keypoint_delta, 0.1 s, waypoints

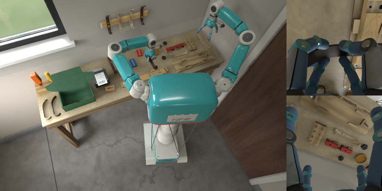R 498 1038 1127, 0 100 0, -100 0 -7, 126, tips 0 -73 123, 72 0 123, 0 72 123, -72 0 123. L 71 1246 1034, 0 100 0, 93 0 -36, 25, tips 0 19 121, 20 0 121, 0 -20 121, -20 0 121. Base. Camera 1363, 1 88 48, 100 -1 0

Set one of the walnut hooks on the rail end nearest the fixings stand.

R500500500501499500501499502t500500500i500500500m500500500r500500500 L546506494483501504509501492t500474482i463501472m499536472r538501469 B500500500
